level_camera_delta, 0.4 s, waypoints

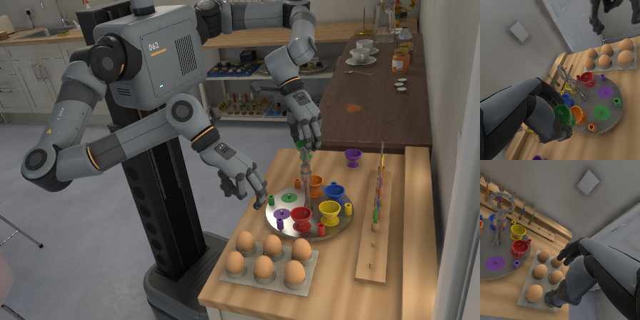R -64 488 689, 0 100 0, 82 0 -58, 67, tips 16 5 123, 27 88 124, 6 89 125, -13 40 66. L 99 497 909, 1 100 0, -46 0 89, 44, tips 17 -15 123, 26 -74 125, 6 -77 125, -14 -42 56. Base. Camera 655, -7 50 86, 99 14 0

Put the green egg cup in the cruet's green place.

R500500500500500500499t500500500i500500500m500500500r500500499 L432489481500527501486t501488499i500505499m500507499r500500500 B500500500
